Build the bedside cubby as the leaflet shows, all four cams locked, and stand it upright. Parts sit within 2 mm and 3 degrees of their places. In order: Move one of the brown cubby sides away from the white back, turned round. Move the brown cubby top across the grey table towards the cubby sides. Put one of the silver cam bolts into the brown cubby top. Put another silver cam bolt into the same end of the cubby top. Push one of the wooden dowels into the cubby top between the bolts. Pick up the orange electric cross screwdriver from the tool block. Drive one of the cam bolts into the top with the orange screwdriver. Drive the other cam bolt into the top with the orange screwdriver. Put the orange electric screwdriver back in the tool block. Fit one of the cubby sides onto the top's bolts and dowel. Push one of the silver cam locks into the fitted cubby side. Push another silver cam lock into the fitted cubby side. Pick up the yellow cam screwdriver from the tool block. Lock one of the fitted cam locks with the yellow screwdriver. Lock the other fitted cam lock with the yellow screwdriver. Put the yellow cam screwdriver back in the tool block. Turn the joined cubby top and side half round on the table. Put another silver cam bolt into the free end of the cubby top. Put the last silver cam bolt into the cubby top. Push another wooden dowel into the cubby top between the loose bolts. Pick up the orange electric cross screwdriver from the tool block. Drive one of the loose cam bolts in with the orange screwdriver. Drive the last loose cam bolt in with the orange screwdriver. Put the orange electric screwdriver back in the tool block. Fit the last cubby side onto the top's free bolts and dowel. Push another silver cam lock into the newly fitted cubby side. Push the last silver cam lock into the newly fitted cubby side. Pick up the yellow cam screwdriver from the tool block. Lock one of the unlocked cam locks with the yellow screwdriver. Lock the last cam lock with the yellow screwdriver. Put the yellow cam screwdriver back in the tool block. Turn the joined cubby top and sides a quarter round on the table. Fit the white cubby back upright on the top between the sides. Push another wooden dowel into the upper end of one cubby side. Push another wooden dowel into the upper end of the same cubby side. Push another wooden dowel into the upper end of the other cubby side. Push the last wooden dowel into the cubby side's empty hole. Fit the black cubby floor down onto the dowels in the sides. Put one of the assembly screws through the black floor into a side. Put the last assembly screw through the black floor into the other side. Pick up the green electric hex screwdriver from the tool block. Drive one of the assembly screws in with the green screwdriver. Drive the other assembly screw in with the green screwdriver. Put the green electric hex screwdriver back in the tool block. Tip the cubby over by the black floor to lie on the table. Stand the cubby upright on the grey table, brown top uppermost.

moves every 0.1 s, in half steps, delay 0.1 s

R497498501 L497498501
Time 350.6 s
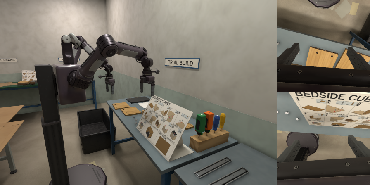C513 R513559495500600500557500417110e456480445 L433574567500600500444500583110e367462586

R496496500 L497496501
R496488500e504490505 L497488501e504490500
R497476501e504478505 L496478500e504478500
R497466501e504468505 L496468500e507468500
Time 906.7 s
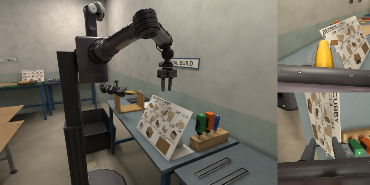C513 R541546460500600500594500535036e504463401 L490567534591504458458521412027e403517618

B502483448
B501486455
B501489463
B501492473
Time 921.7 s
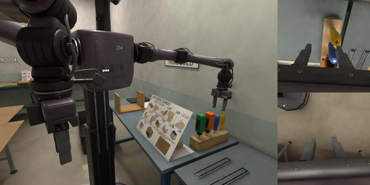C513 R457545317500600500561500421036e386463335 L630579475495600498542500409056e569493503

L465492541
L481496519
hold
hold
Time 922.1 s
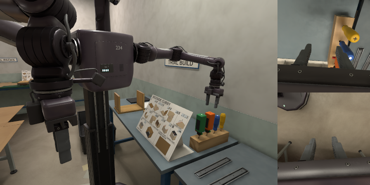C513 R457545317500600500561500421036e387463335 L624578482495600498542500409056e563490513

hold
hold
hold
L496496502
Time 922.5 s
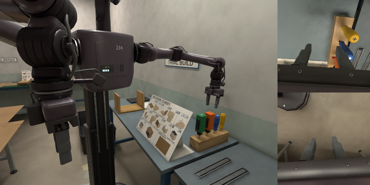C513 R457545317500600500561500421036e386463335 L624578482494600498542500409056e563490513

L497498504
hold
hold
hold
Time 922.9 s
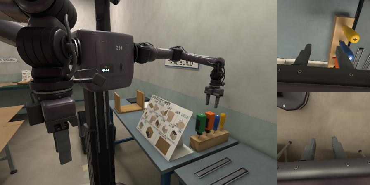C513 R457545317500600500561500421036e387463335 L624578482494600498542500409056e563490513

B500500501
B498498508
B494494520
B490490535
L493494504499500498500 B487486547
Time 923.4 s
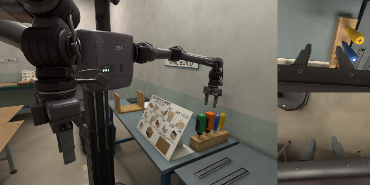C513 R460546317500600500563500423036e388463334 L622578487494600498545501410056e560490517

B484483558
B482480565
L497498497 B481479570
B481479571
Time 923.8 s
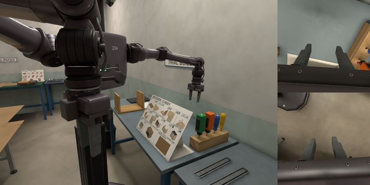C513 R472545322500600500576500435036e398464326 L602578518495600497559500419056e536489536

B482480569
B483481564
B485483557
B487486547
